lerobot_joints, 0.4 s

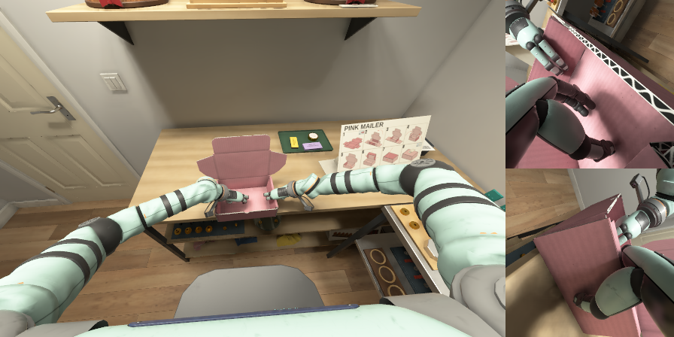R joints 60 47 -102 85 -7 9 35, 448 -115 30, 41 15 -90, -10 99 12, 11, tips 14 30 103, 18 54 105, 4 54 104. L joints 39 31 -63 82 74 -44 -33, 441 41 17, 28 1 -96, -5 100 0, 46, tips 12 -10 104, 18 -69 105, 3 -69 105. Torso joints 400. Base. Head -4 49. Camera 73 -5 678, 64 -4 -77, -6 -100 0
{"right_j1.pos": 60.3, "right_j2.pos": 47.1, "right_j3.pos": -101.5, "right_j4.pos": 85.2, "right_j5.pos": -6.7, "right_j6.pos": 8.9, "right_j7.pos": 35.1, "right_grip.pos": 14, "right_thumb_x.pos": 13.9, "right_thumb_y.pos": 30.2, "right_thumb_z.pos": 102.8, "right_index_x.pos": 17.9, "right_index_y.pos": 54.1, "right_index_z.pos": 104.8, "right_middle_x.pos": 3.7, "right_middle_y.pos": 54.0, "right_middle_z.pos": 104.2, "left_j1.pos": 39.3, "left_j2.pos": 30.5, "left_j3.pos": -63.0, "left_j4.pos": 82.0, "left_j5.pos": 73.5, "left_j6.pos": -44.4, "left_j7.pos": -33.4, "left_grip.pos": 57, "left_thumb_x.pos": 12.4, "left_thumb_y.pos": -9.8, "left_thumb_z.pos": 104.4, "left_index_x.pos": 18.0, "left_index_y.pos": -68.5, "left_index_z.pos": 105.2, "left_middle_x.pos": 3.3, "left_middle_y.pos": -68.9, "left_middle_z.pos": 105.4, "t1.pos": 400.1, "forward.pos": 0.0, "left.pos": 0.0, "turn_left.pos": 0.0, "pan.pos": -3.6, "tilt.pos": 49.4}

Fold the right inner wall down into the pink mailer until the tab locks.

{"right_j1.pos": 60.3, "right_j2.pos": 47.0, "right_j3.pos": -101.4, "right_j4.pos": 84.9, "right_j5.pos": -6.8, "right_j6.pos": 9.4, "right_j7.pos": 34.9, "right_grip.pos": 23, "right_thumb_x.pos": 13.9, "right_thumb_y.pos": 26.6, "right_thumb_z.pos": 102.5, "right_index_x.pos": 19.0, "right_index_y.pos": 59.1, "right_index_z.pos": 104.8, "right_middle_x.pos": 3.7, "right_middle_y.pos": 57.5, "right_middle_z.pos": 104.2, "left_j1.pos": 39.4, "left_j2.pos": 29.7, "left_j3.pos": -63.6, "left_j4.pos": 80.5, "left_j5.pos": 72.7, "left_j6.pos": -44.9, "left_j7.pos": -33.3, "left_grip.pos": 59, "left_thumb_x.pos": 12.4, "left_thumb_y.pos": -9.9, "left_thumb_z.pos": 104.5, "left_index_x.pos": 20.6, "left_index_y.pos": -71.0, "left_index_z.pos": 105.9, "left_middle_x.pos": 3.3, "left_middle_y.pos": -69.0, "left_middle_z.pos": 105.4, "t1.pos": 399.7, "forward.pos": 0.0, "left.pos": 0.0, "turn_left.pos": 0.0, "pan.pos": -3.4, "tilt.pos": 49.4}
